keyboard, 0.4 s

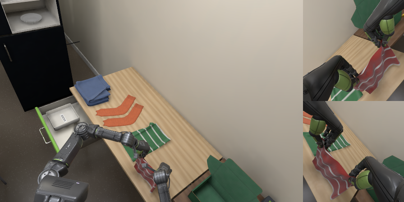R 212 1194 542, -6 100 3, 48 0 88, 0, tips 16 37 124, 21 51 126, 6 53 126, -12 47 122, -28 49 109. L 112 1195 655, 3 100 -6, -93 1 -37, 0, tips 16 -32 124, 21 -46 124, 3 -45 124, -13 -47 121, -28 -49 109. Base. Camera 2217, 10 72 69, 99 -14 0

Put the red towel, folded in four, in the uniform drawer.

R> a1 x1 L> a1 B -56 38 -0.6
